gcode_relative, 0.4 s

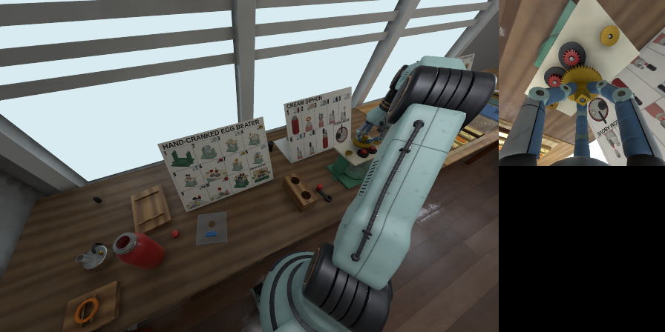R 334 -521 184, 3 1 -100, 99 14 3, 17, tips 0 -16 146, 15 9 146, -14 8 147. Base. Head -25 50. Camera 38 177 666, 58 -27 -76, -42 -91 0

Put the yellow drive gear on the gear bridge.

G91 G1 X-0.3 Y0.1 Z-9.7 A0.0 B0.0 C0.0 S1.9
M100 (thumb) 0.0 -0.9 1.0
